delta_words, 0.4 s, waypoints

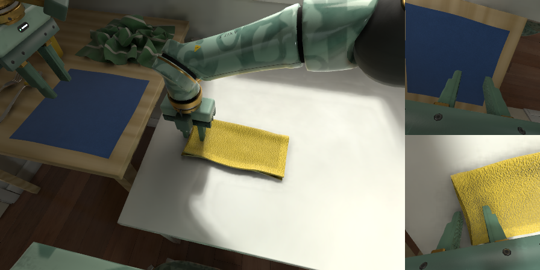R -22 433 279, 9 100 -3, 95 -10 -28, 34. L -275 257 280, 0 100 -1, -20 -1 -98, 36. Base. Head 12 57. Camera 449, 0 84 54, 100 0 0

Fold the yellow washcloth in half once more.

R right 5 down 1 near 1 tipaway 0 close 15 L right 0 B500500500
